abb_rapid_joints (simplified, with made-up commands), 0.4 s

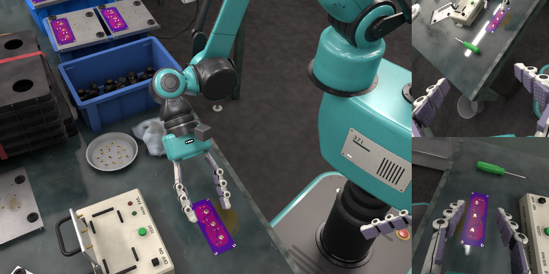R joints 22 44 160 50 91 88, 524 -164 852, 26 72 -64, 94 -34 0, 60. L joints 17 17 159 46 73 87, 458 124 934, 48 -57 -66, -86 -45 -24, 116. Torso joints 124. Camera 861 157 1568, -48 -47 -74, -71 71 1
T_ROB_R: MoveAbsJ [21.8,44.1,160.2,50.3,91.3,88.5], v10, fine, tool0;
T_ROB_R: g_MoveTo 60.3;
T_ROB_L: MoveAbsJ [17.0,16.6,159.3,46.2,73.1,87.0], v10, fine, tool0;
T_ROB_L: g_MoveTo 116.0;
Set_torso [124.2];

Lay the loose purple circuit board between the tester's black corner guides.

T_ROB_R: MoveAbsJ [21.6,46.8,162.4,50.0,91.6,88.5], v50, fine, tool0;
